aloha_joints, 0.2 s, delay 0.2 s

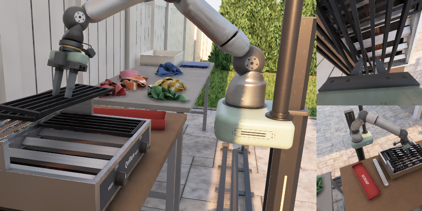R joints -11 45 35 77 -14 50 -35, 581 392 219, 8 32 -94, -97 23 0, 36. Torso joints 573. Camera 111 1259 441, 20 -95 -26, -98 -21 3
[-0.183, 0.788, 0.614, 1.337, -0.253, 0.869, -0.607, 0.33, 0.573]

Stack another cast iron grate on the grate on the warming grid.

[-0.124, 0.963, 0.666, 1.032, -0.269, 1.073, -0.929, 0.00, 0.574]
